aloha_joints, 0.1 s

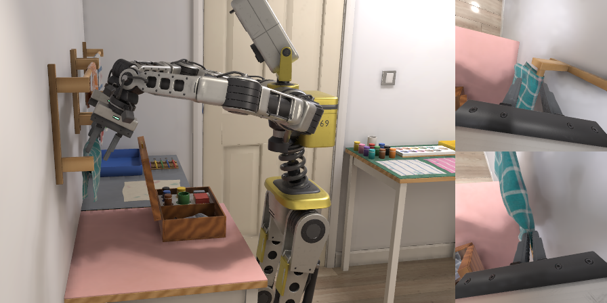R joints 105 -2 -96 48 90 -70 -41, 636 43 385, 46 16 -87, 88 -1 47, 8. L joints 112 38 -105 77 91 -69 -52, 620 233 380, 47 -2 -88, 88 0 47, 38. Torso joints 486. Base. Camera 572 1535 716, -22 -94 -25, -98 22 2
[1.950, 0.671, -1.838, 1.337, 1.580, -1.212, -0.902, 0.35, 1.834, -0.027, -1.678, 0.831, 1.577, -1.224, -0.709, 0.07, 0.486, 0.000, 0.000, 0.000]

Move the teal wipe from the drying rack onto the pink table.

[1.948, 0.649, -1.830, 1.295, 1.590, -1.221, -0.925, 0.35, 1.834, -0.028, -1.678, 0.830, 1.577, -1.224, -0.709, 0.00, 0.486, 0.000, 0.000, 0.000]
